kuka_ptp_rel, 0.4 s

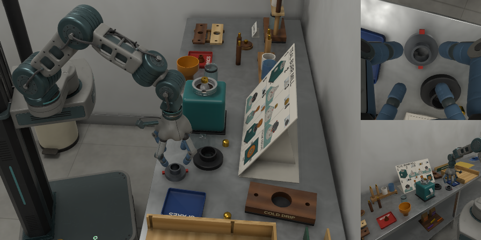R joints 101 -73 37 91 0 52 -69, 414 -365 95, 0 0 -100, 75 67 0, 72, tips 0 -45 157, 46 0 157, 0 45 157, -46 0 157. Torso joints 585. Base. Camera 288 -1358 1057, 11 76 -64, 98 -18 -3

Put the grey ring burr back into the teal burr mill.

PTP_REL {A1 -0.29, A2 0.33, A3 3.71, A4 1.09, A5 0.02, A6 -4.80, A7 -0.07}
GRIP(60.4)
SET_thumb({thumb_x 0.0, thumb_y 6.2, thumb_z 0.0})
SET_index({index_x -5.0, index_y 0.0, index_z -0.6})
SET_middle({middle_x 0.0, middle_y -5.4, middle_z -0.7})
SET_ring({ring_x 6.0, ring_y 0.0, ring_z 0.1})
